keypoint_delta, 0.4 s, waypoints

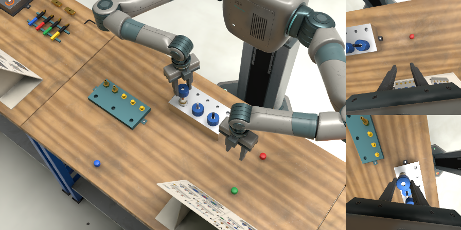R -28 1541 1011, 0 100 0, 87 0 49, 47. L 160 1540 733, 1 100 0, 78 0 -62, 48. Base. Camera 1701, -4 86 50, 100 4 0

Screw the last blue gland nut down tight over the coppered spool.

R499547499509500506492500496 B500500500
